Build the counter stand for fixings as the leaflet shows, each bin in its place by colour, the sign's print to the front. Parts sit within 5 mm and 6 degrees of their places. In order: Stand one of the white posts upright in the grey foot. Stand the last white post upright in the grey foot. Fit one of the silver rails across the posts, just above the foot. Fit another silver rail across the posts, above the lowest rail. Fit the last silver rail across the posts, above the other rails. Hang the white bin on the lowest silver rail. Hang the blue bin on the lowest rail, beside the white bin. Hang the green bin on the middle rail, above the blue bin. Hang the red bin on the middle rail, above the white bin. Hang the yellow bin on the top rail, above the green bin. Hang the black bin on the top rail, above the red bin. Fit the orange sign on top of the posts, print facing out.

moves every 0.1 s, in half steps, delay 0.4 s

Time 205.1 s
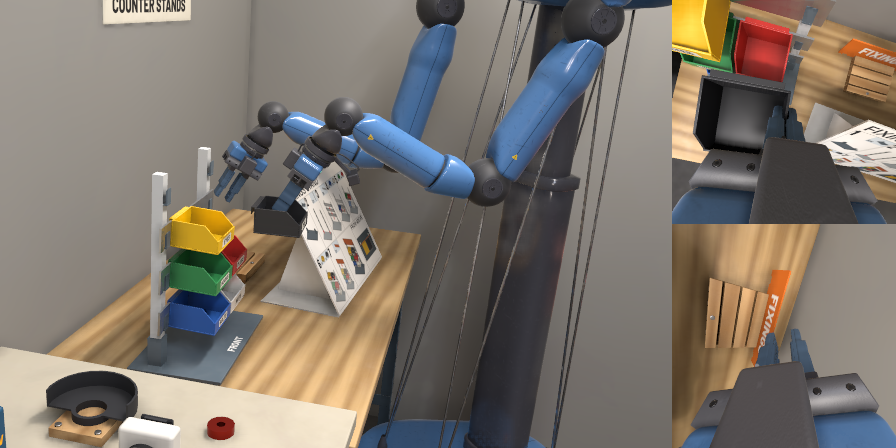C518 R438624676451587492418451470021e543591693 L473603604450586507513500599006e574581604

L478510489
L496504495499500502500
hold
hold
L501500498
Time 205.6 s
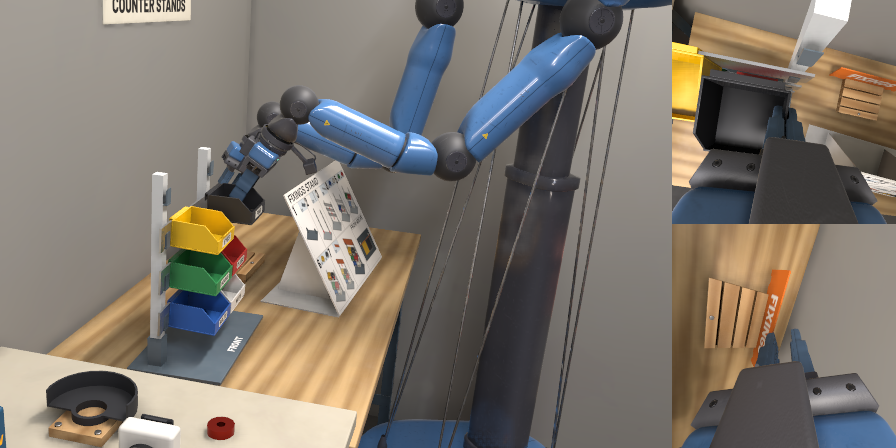C518 R438624676451587492418451470021e543591693 L454603604450586508516500599006e561571603

hold
L500500497
L500500497
hold
hold
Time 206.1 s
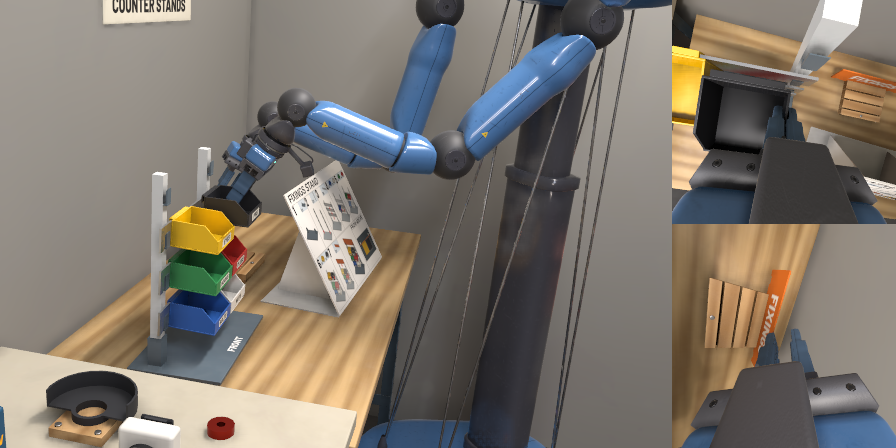C518 R438624676451587492418451470021e543591693 L454604604449586508516500599006e562572603

L488496499500502500500
L476494500
L472496502
L475502504
L484508501
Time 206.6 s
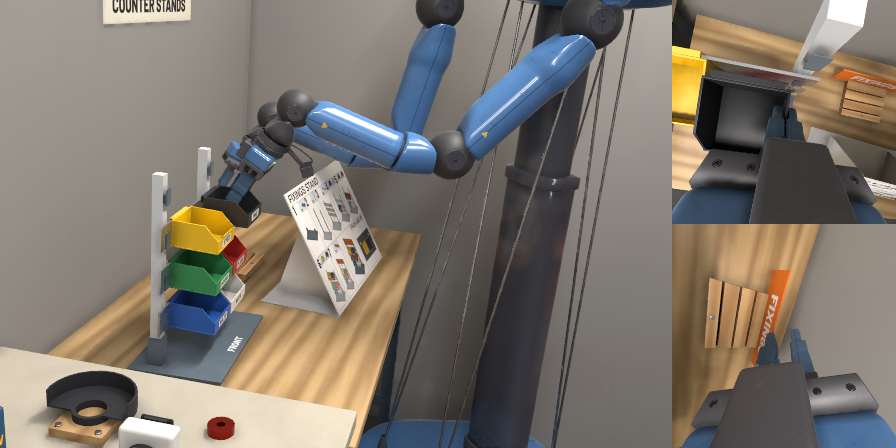C518 R438624676451587492418451470021e543591693 L453604603450586508517500599006e561571603

L497516500
L503518500
L503518500
L503510500
hold
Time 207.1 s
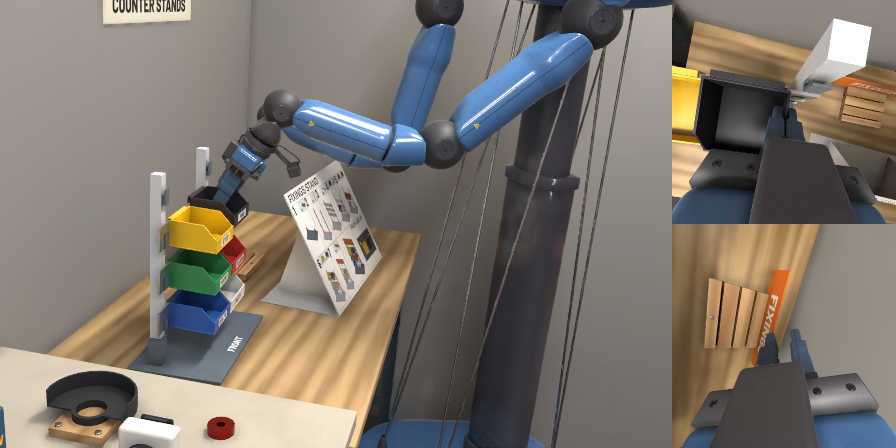C518 R438624676451587492418451470021e543591693 L447605604450586508517500599006e556567603

hold
hold
hold
hold
L499498502
hold
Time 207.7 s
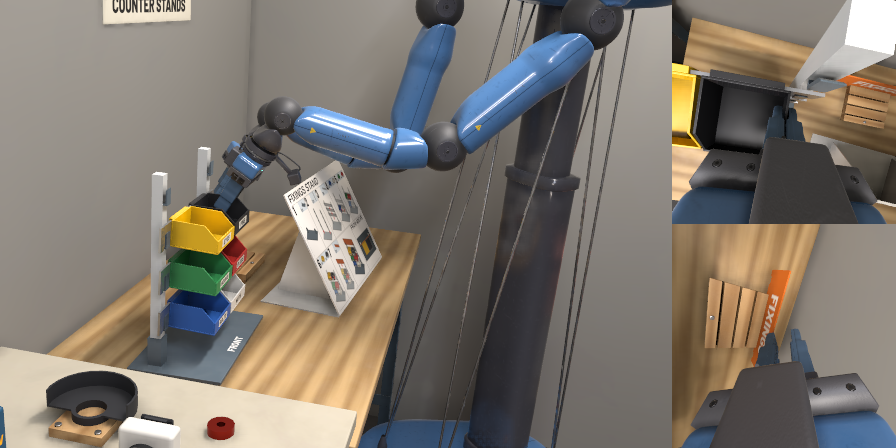C518 R438624676451587492418451470021e543591693 L448608604450586508517500599006e557567603

hold
L502498501
hold
R490500503496502499500 L500498500500500500515
R471504506489506495500
R449506512483510490500 L506486499
R432504520476512485500 L514462498
R433510528472516480500 L521446491500498500500
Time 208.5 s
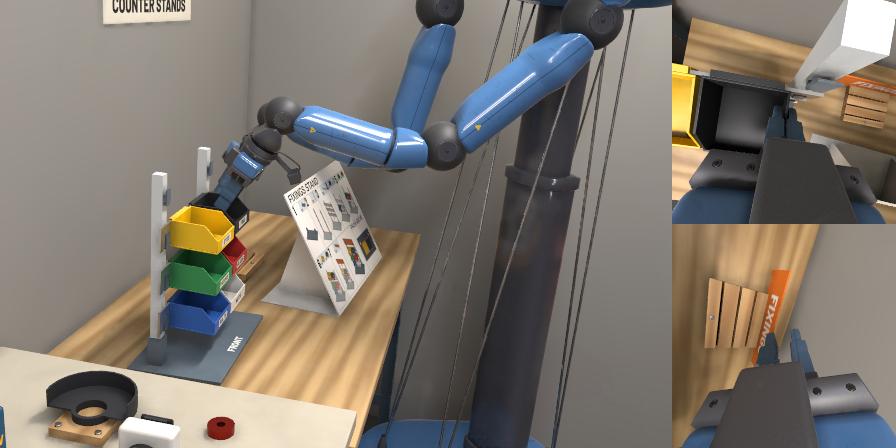C518 R437624677451587491418451471021e543591693 L448608604450586508517500599006e557567603

R448520534470518476500 L528440478499496502500
R472534539468518472500 L535446451496492505500
R495548538469518471500 L543462420495484511500
R517558535471518469500 L548474396492480514500
R535564530470518466500 L552476387491478513500
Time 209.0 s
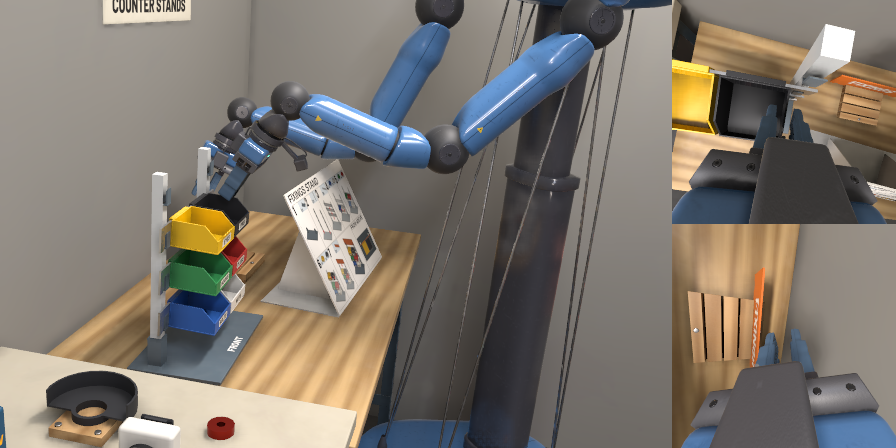C518 R421628683464590477408461493021e522585696 L452597601449585507515501599021e559570602

R540560524473518468500 L553476383491476513500
R534546517480514476500 L552476384491476516500
R525526510489508485500 L550474386491476516500
R512510504 L551474389489476515500
L544478401492480511500
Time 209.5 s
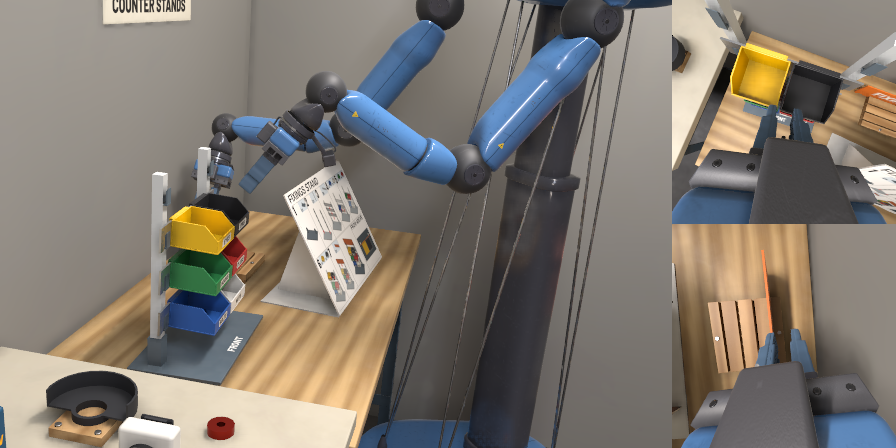C518 R425642691484589457402489515021e513579703 L464589577440579493498508600021e569577596

L534484426493484510500
L520490455495490506500
L507496483
hold
hold
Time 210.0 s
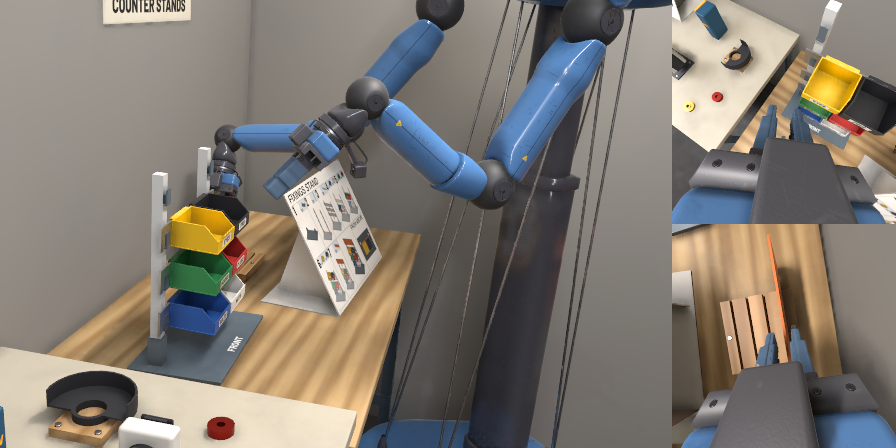C518 R429647693490587451402500520021e511578706 L477583548433570474476514596021e580582590

hold
hold
R499512492
R496526482
R495534479
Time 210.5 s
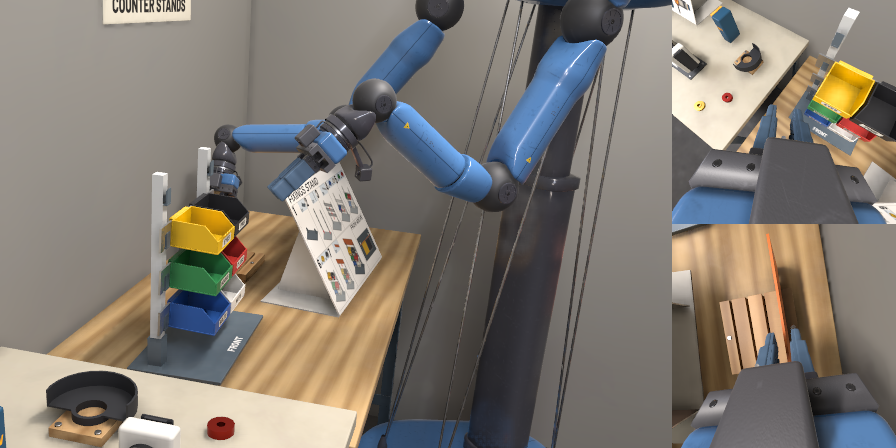C518 R429647693490587451402500520021e511578706 L479582544433568471473515595021e582583589

R495536479
R496530482
R498522486500500500500
R500512493
hold
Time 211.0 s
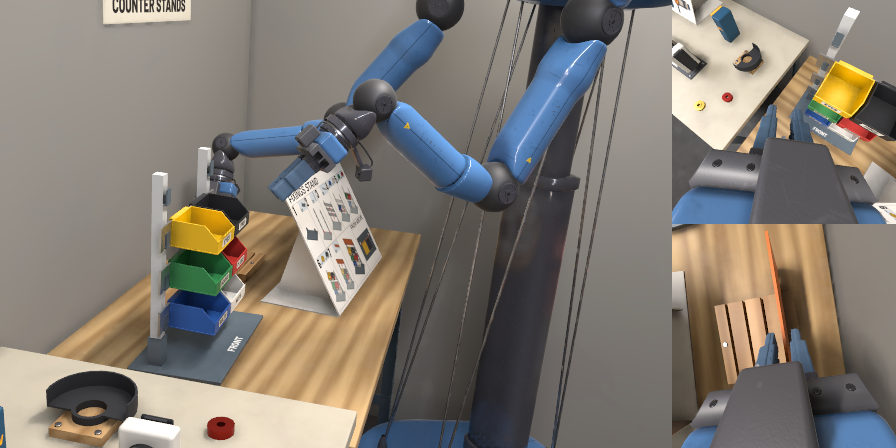C518 R428655689490587451402500520021e508576705 L479582544433568471473515595021e582583589

hold
R500500500500500500479
hold
hold
hold
hold
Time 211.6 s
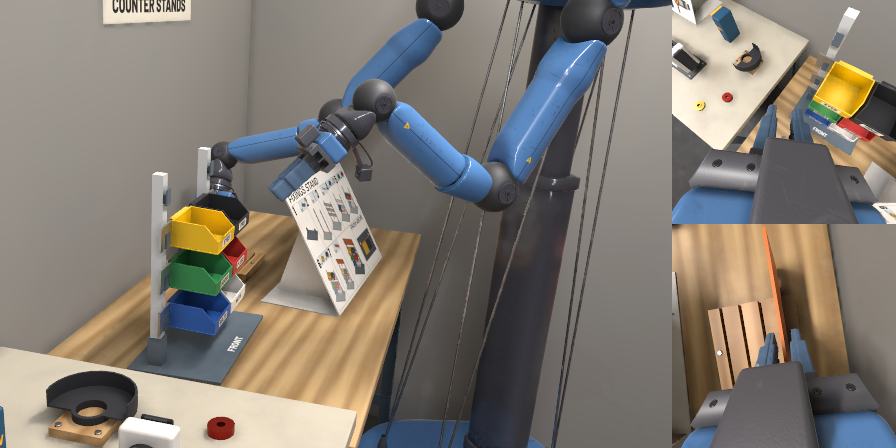C518 R427658687490587451402500520021e506574704 L479582544433568471473515595021e582583589

hold
R502498501
R502486501
R500470500
R500454500
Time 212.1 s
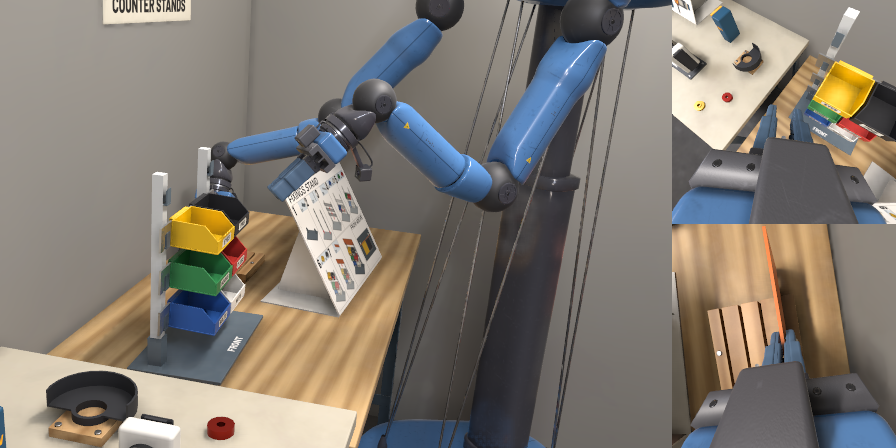C518 R427658687490587451402500520007e505574704 L479582544433568471473515595021e582583589

R501446498
R500452500
R502464501
R500480500
hold
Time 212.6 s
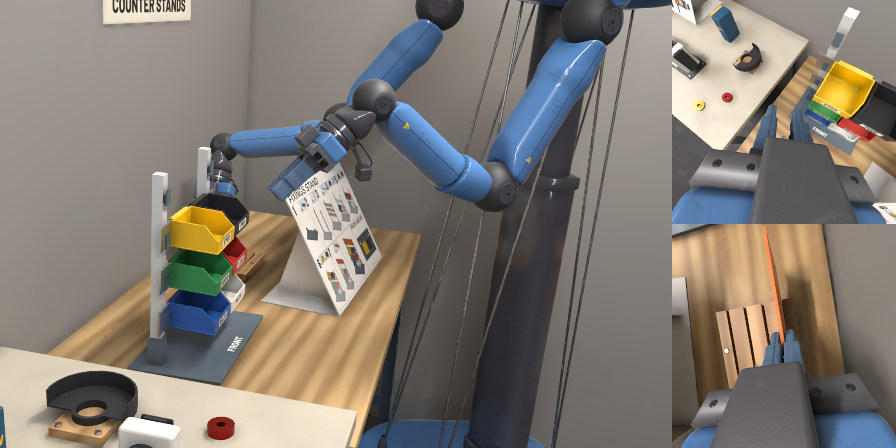C518 R427649687490587451402500520007e510577704 L479582544433568471473515595021e582583589

hold
hold
R505482479494494498500
R511464454487486498500
R516446430481478496500
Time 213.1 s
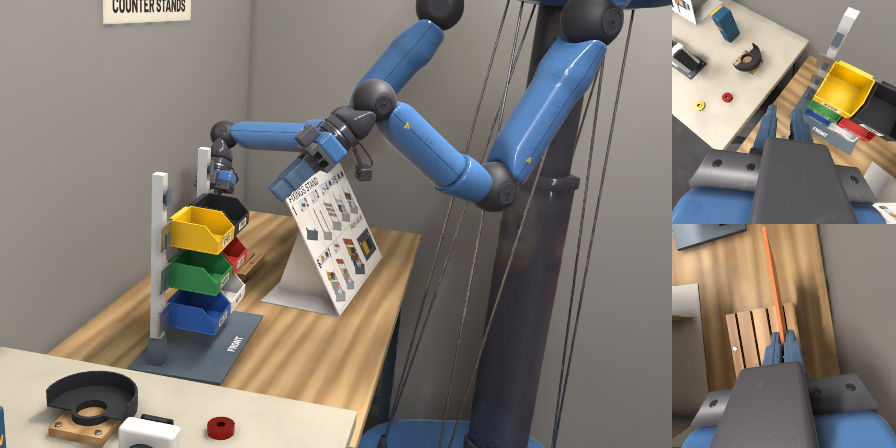C518 R427644687490587451402500520007e511578703 L479582544433568471473515595021e582583589

R522430415476474495500
R529420412474470496500
R535416414474466496500
R539412419474466496500
R539412422474468496500
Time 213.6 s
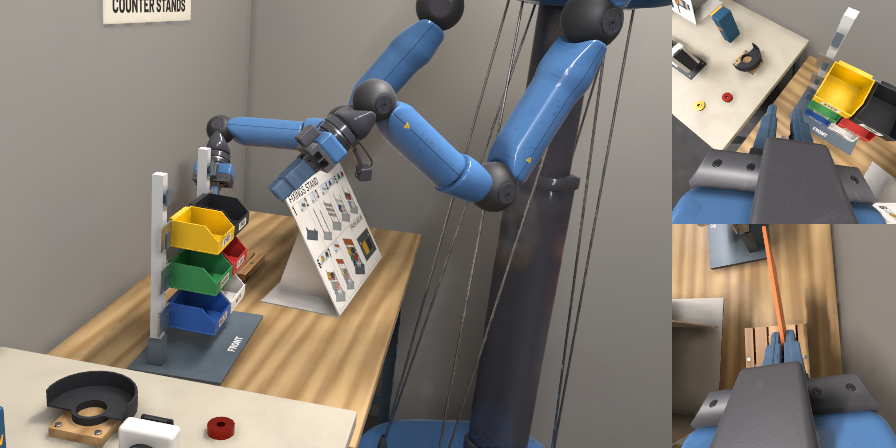C518 R430635675499581441400504508007e510578702 L479582544433568471473515595021e582583589

R533410423474472498500
R526408423477478498500
R523412418480484498500
R520418414484488495500
R524422412489492492500
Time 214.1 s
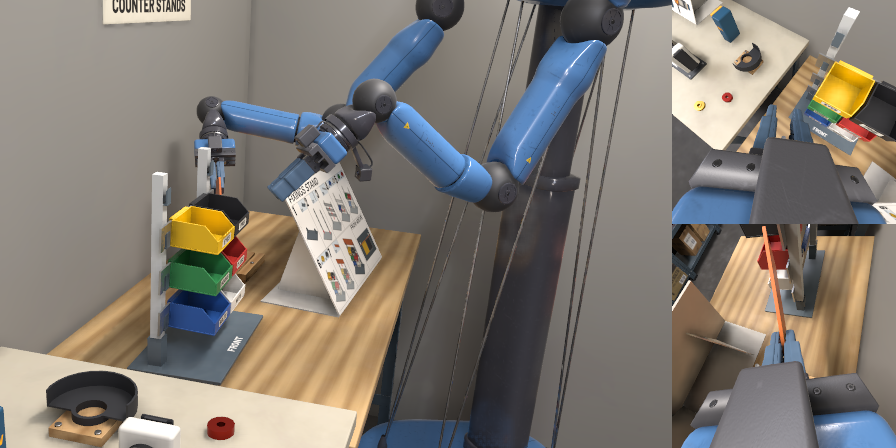C518 R440612652521564426403505477007e507576696 L479582544433568471473515595021e582583589

R530426411493494490500
R536432410498494486500
R534436411503496485500
R522448415515506489500
R507464419527514493500
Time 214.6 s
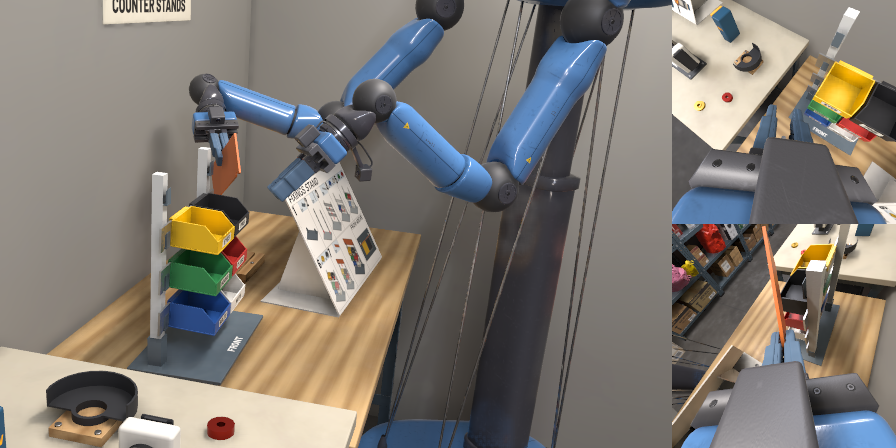C518 R447587626534551421407506463007e504573686 L479582544433568471473515595021e582583589

R489480423534522497500
R476492424536528504500
R473498424536532511500
R474496427535532516500
R473488431530532519500
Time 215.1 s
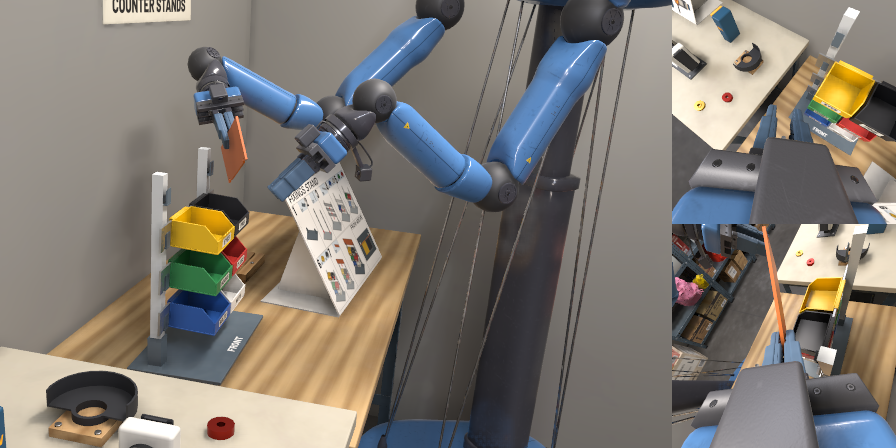C518 R452575605535559428406520471007e502569675 L479582544433568471473515595021e582583589

R471480437524530525500
R472478453517524525500
R477480471510516520500
R487488488505508511500
hold
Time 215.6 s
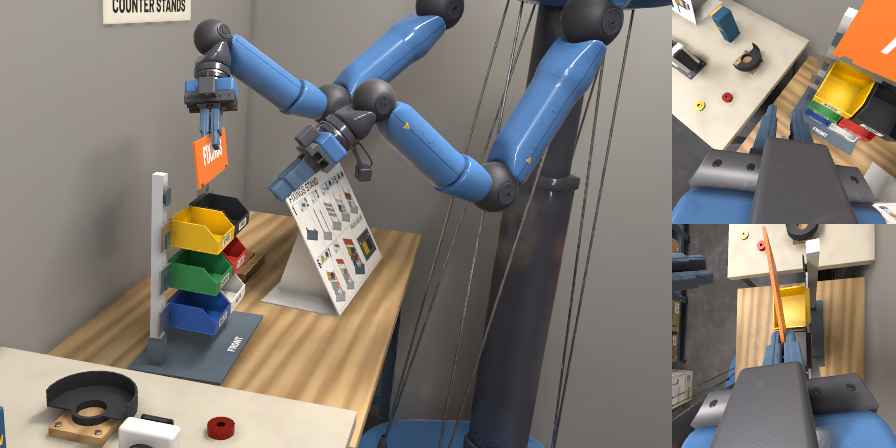C518 R443572583502584446401508508007e501558655 L479582544433568471473515595021e582583589

R499500502
hold
hold
R492500501
R480502503
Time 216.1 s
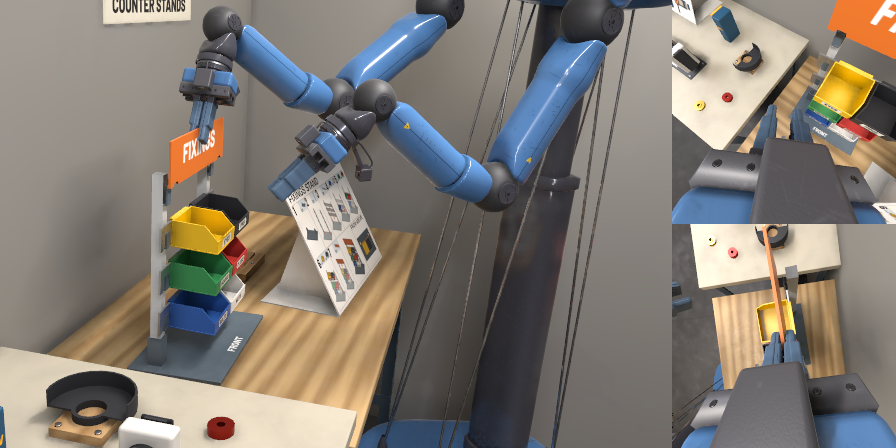C518 R440570578491586450401499516007e502556651 L479582544433568471473515595021e582583589

R478506504
R483510503502500501500
R490512503
R499516502
R503522500
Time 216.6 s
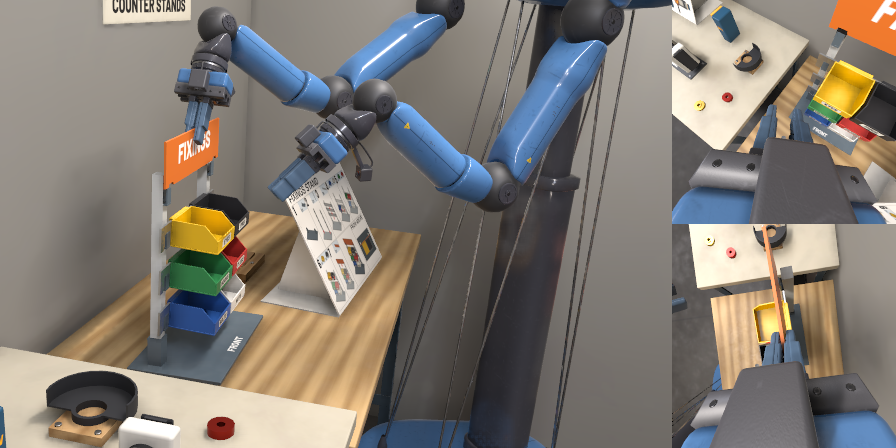C518 R437570579491586450401499516007e501555651 L479582544433568471473515595021e582583589

R503524500
R504526501
R502526501
R502514501
R502504501
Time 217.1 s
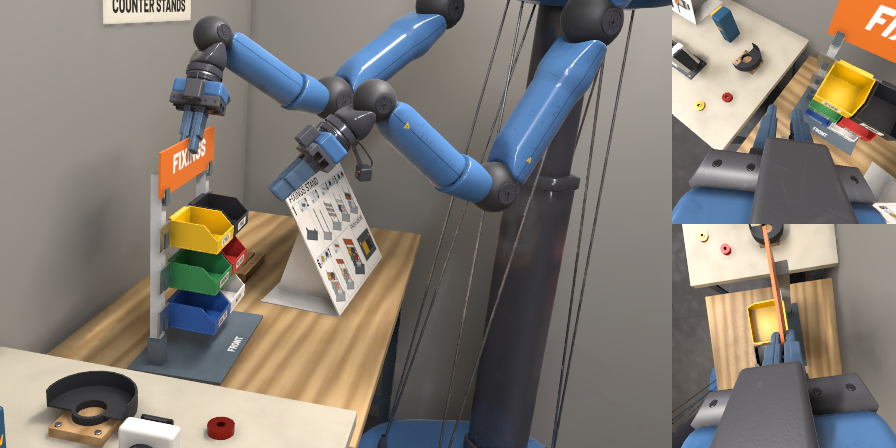C518 R436576579490587451401498516007e501555652 L479582544433568471473515595021e582583589

hold
hold
R500500500
hold
hold
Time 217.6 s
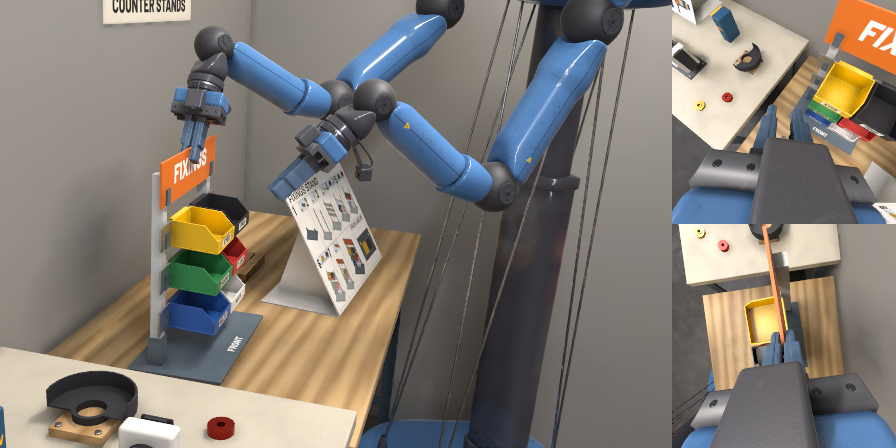C518 R436579579490587451401498516007e502557652 L479582544433568471473515595021e582583589

hold
hold
hold
hold
hold
R500500500500500500513
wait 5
R500494503
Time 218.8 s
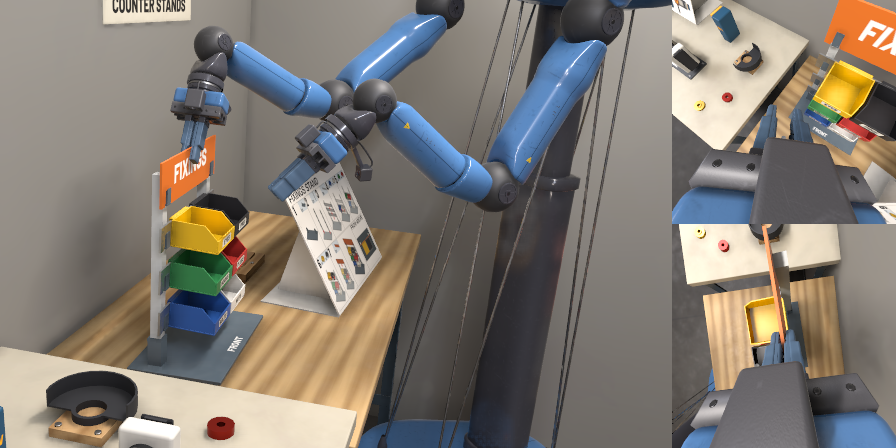C518 R436579579490587451401498516007e502557652 L479582544433568471473515595021e582583589

R503476512
R506458522499500502540
R509442529499500504540
R513426527499502512540
R519410514498506526526
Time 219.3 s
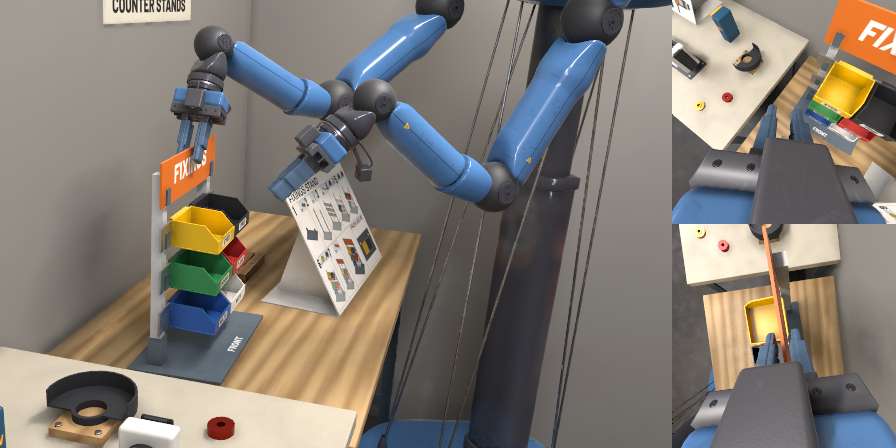C518 R436577580490587451401498516020e502557653 L479582544433568471473515595021e582583589

R526400502497510538500
R527394497497512542500
R527400497498510540500
R521424498497508532500
R513448499498506520500
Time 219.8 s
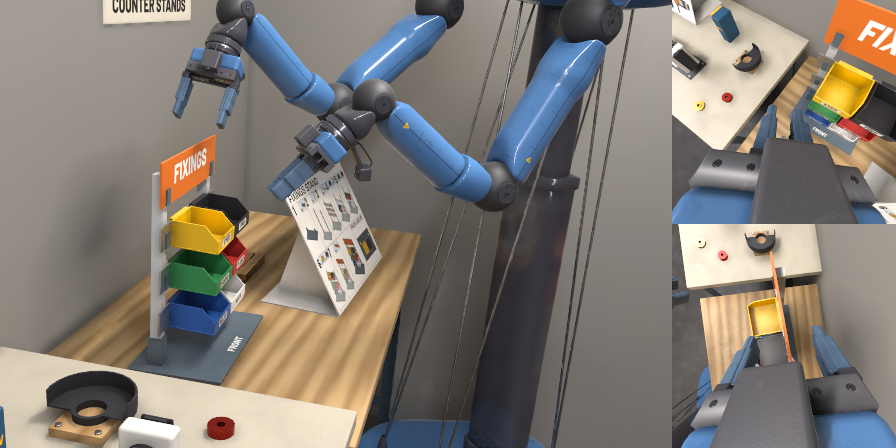C518 R440558585476583450403484519074e503558653 L479582544433568471473515595021e582583589

R504474501500502510500
hold
hold
hold
hold
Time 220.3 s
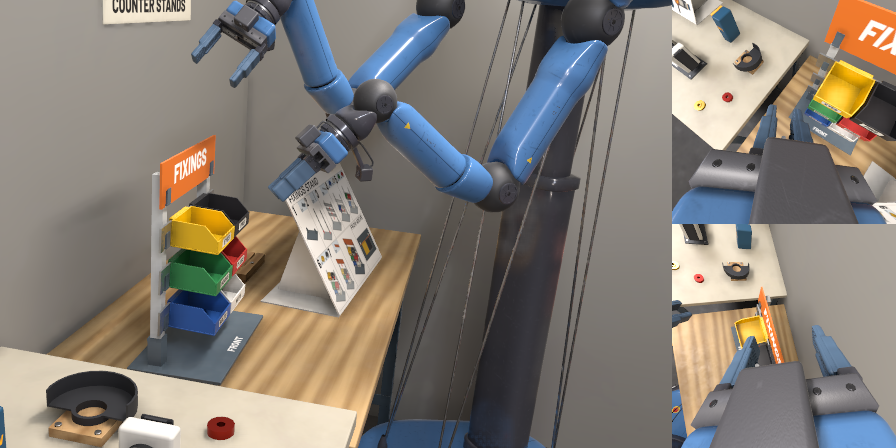C518 R445537585449571451414457527074e509559646 L479582544433568471473515595021e582583589

hold
hold
hold
hold
hold
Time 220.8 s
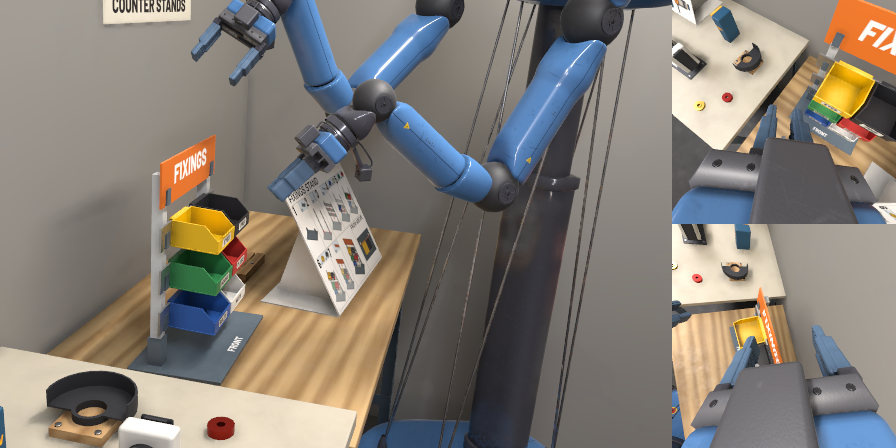C518 R445537585449571451414457527074e509560646 L479582544433568471473515595021e582583589

R502498501
hold
hold
hold
hold
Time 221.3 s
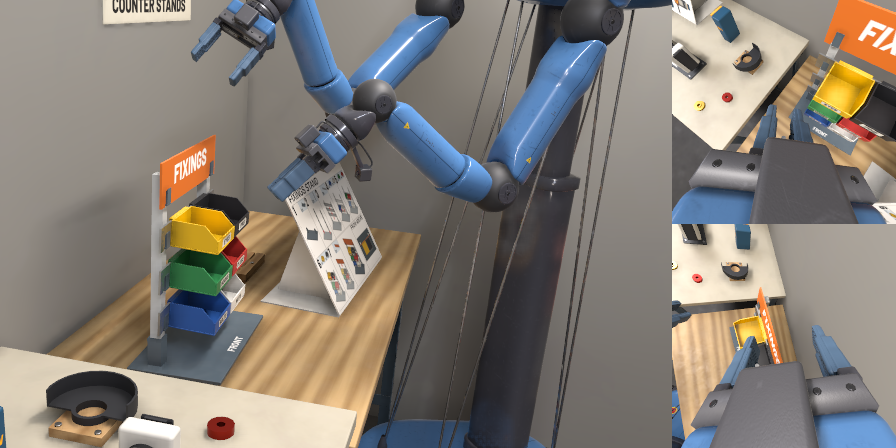C518 R445537585449571451414457527074e509560646 L479582544433568471473515595021e582583589

hold
hold
hold
hold
hold
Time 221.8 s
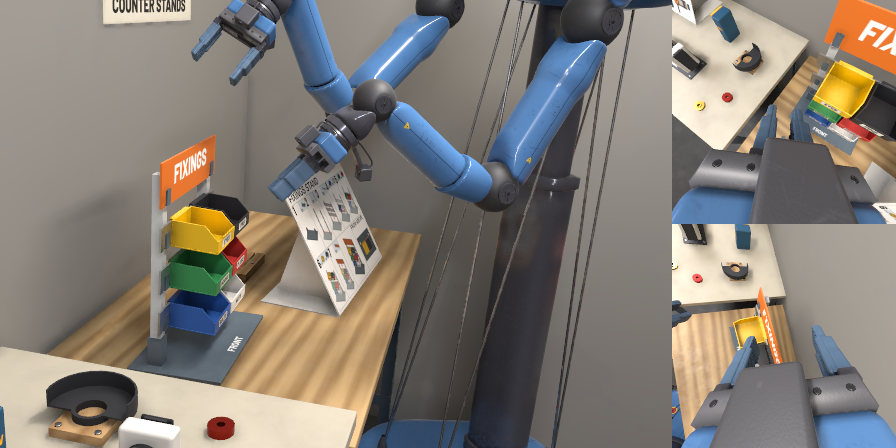C518 R445537585449571451414457527074e509559646 L479582544433568471473515595021e582583589

done
